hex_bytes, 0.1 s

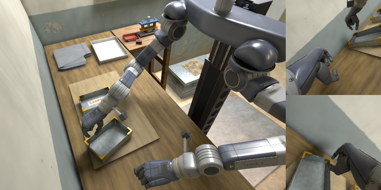R -224 649 379, -21 97 -11, -82 -23 -52, 9, tips 15 29 124, 16 62 125, 6 44 74, -10 40 66, -21 39 59. L 10 633 198, -34 94 -2, 94 34 6, 14, tips 18 -26 106, 17 -68 108, 6 -44 74, -10 -40 66, -21 -39 59. Base. Camera 761, 0 72 69, 100 0 0

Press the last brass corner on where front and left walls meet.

7F884384D820828751FFF7F57EC80B7F582D80C80080080080080280C800800800800800800800800800D8F800800800800800800800800800800800800800800800800800800
